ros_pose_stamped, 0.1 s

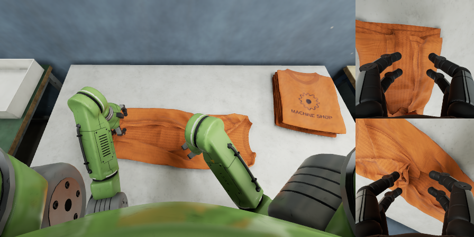R 289 -82 125, 21 -8 -97, -55 82 -18, 54, tips 19 -36 147, 18 35 146, -18 35 147, -18 -35 147. L 392 240 102, 26 0 -97, 97 -1 26, 50, tips 18 33 147, 18 -33 147, -18 -33 146, -18 33 147. Base. Head 0 63. Camera 93 0 722, 45 0 -89, 0 -100 0
right_pose: {position: {x: 0.2887, y: -0.0821, z: 0.1255}, orientation: {x: -0.294, y: 0.949, z: -0.069, w: 0.089}}
right_gripper: {position: 0.0544}
right_thumb: {thumb_x: 0.0185, thumb_y: -0.0356, thumb_z: 0.1465}
right_index: {index_x: 0.0184, index_y: 0.0348, index_z: 0.1464}
right_middle: {middle_x: -0.0184, middle_y: 0.0349, middle_z: 0.1468}
right_ring: {ring_x: -0.0184, ring_y: -0.0349, ring_z: 0.1467}
left_pose: {position: {x: 0.3920, y: 0.2403, z: 0.1020}, orientation: {x: 0.704, y: 0.699, z: 0.093, w: 0.091}}
left_gripper: {position: 0.0502}
left_thumb: {thumb_x: 0.0184, thumb_y: 0.0331, thumb_z: 0.1468}
left_index: {index_x: 0.0184, index_y: -0.0331, index_z: 0.1468}
left_middle: {middle_x: -0.0184, middle_y: -0.0330, middle_z: 0.1462}
left_ring: {ring_x: -0.0184, ring_y: 0.0330, ring_z: 0.1466}
base: {forward: 0.0000, left: 0.0000, turn_left: 0.000}
head: {pan: -0.001, tilt: 1.101}

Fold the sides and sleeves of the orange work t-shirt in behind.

right_pose: {position: {x: 0.3058, y: -0.0853, z: 0.1191}, orientation: {x: -0.244, y: 0.965, z: -0.053, w: 0.079}}
right_gripper: {position: 0.0644}
right_thumb: {thumb_x: 0.0185, thumb_y: -0.0395, thumb_z: 0.1465}
right_index: {index_x: 0.0184, index_y: 0.0395, index_z: 0.1463}
right_middle: {middle_x: -0.0184, middle_y: 0.0395, middle_z: 0.1468}
right_ring: {ring_x: -0.0184, ring_y: -0.0395, ring_z: 0.1466}
left_pose: {position: {x: 0.3922, y: 0.2405, z: 0.1018}, orientation: {x: 0.704, y: 0.699, z: 0.093, w: 0.091}}
left_gripper: {position: 0.0504}
left_thumb: {thumb_x: 0.0184, thumb_y: 0.0330, thumb_z: 0.1468}
left_index: {index_x: 0.0184, index_y: -0.0333, index_z: 0.1469}
left_middle: {middle_x: -0.0184, middle_y: -0.0329, middle_z: 0.1462}
left_ring: {ring_x: -0.0184, ring_y: 0.0334, ring_z: 0.1464}
